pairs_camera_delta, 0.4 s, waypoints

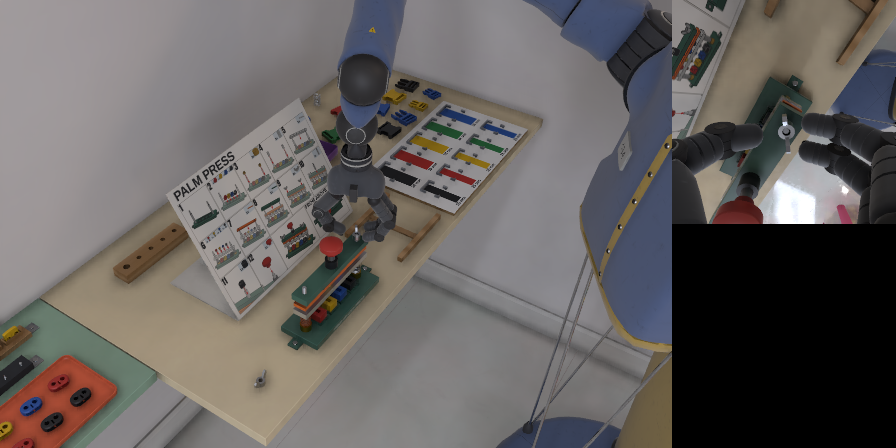R 40 20 1536, 1 76 65, 99 8 -11, 34, tips 0 -31 158, 15 25 160, -15 26 160. Camera 1156, 0 -76 -65

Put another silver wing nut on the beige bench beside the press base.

position x=+0 y=+8 z=+8 rotation rx=-0.1 ry=-8.1 rz=-6.6 grip=-8 thumb thumb_x=+0 thumb_y=+7 thumb_z=-1 index index_x=+0 index_y=-3 index_z=-1 middle middle_x=+0 middle_y=-3 middle_z=-1
